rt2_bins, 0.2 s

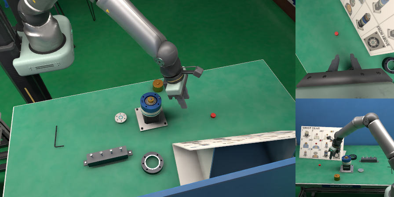R 536 -465 110, 32 -18 -93, -48 -87 0, 35. Camera 291 -962 827, 13 60 -79, 97 -23 -2

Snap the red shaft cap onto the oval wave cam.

0 162 121 111 124 124 110 174
